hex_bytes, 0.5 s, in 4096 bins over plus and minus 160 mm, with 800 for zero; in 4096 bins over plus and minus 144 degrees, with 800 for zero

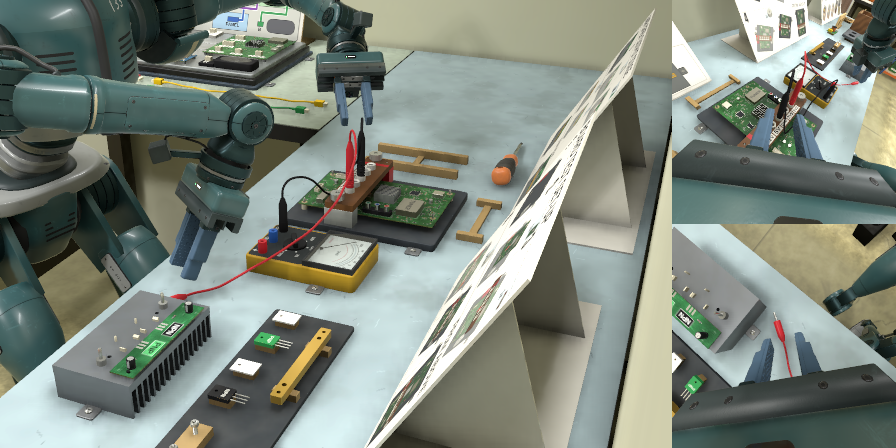R -198 560 981, -39 89 -22, -50 -1 87, 31. L 33 476 1309, 10 50 -86, -99 0 -11, 28. Base. Camera 1413, 0 46 89, 100 0 0

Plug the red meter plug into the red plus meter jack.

80B79487380C82C7EBB7C800800800800800800BEC800800800
